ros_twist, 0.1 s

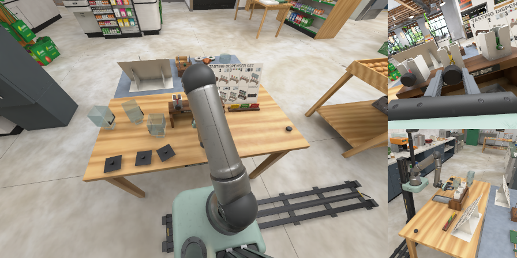R 565 15 166, 100 0 0, 0 -97 -25, 37. Base. Camera 6 138 741, 59 -10 -80, -16 -99 0

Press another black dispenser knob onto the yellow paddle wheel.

twist: {linear: {x: 0.098, y: 0.001, z: -0.003}, angular: {x: 0.00, y: 0.00, z: 0.00}}
gripper: {position: 0.027}
cmd_vel: {linear: {x: 0.000, y: 0.000}, angular: {z: 0.00}}
